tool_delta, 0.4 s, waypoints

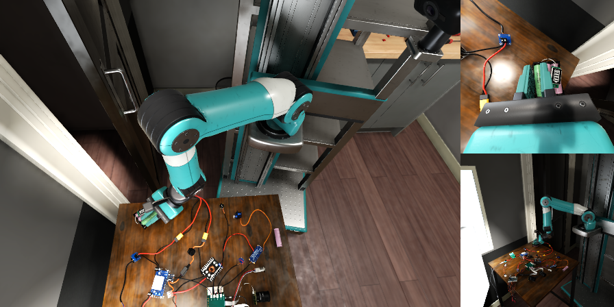R -203 740 207, -70 57 -42, -66 -32 68, 14. Camera 1462, 6 85 53, 100 -7 0

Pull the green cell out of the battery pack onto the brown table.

R507502495500499500493
